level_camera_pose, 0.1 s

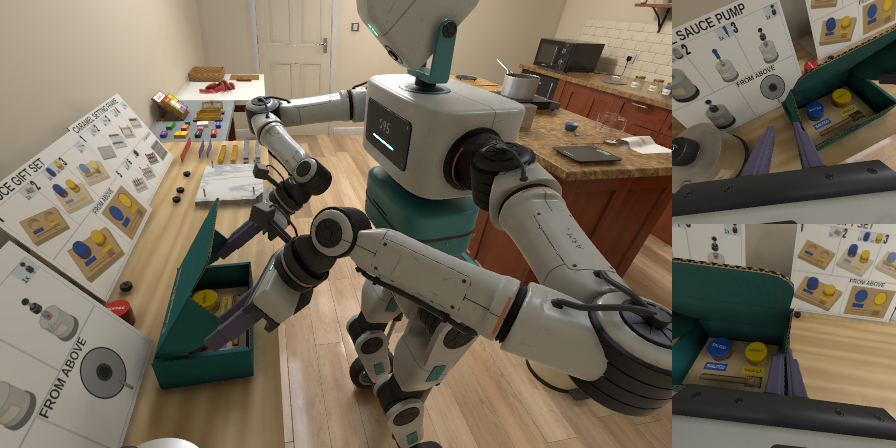R -227 477 625, -75 65 -14, -17 2 99, 2. L -157 434 370, -67 74 2, 13 9 99, 35. Base. Camera 1450, 2 54 84, 100 -4 0
R443619406425565486483502599002 L461609342433574502513509599035 B500500500

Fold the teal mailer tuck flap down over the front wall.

R443619406425565486483502599000 L458600340435576508528514595045
